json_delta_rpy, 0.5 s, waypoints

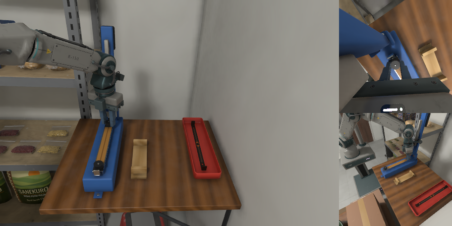R 515 415 87, 2 5 -100, 90 -43 0, 24. Base. Camera 636 -306 575, 12 84 -53, 99 -10 7

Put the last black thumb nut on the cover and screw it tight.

{"arm": {"position": {"x": 0.2, "y": 0.1, "z": -0.2}, "rotation": {"roll": 0.0, "pitch": 0.0, "yaw": -2.5}, "grip": 0.31}, "base": {"forward": -0.2, "left": 0.0, "turn_left": 0.0}}
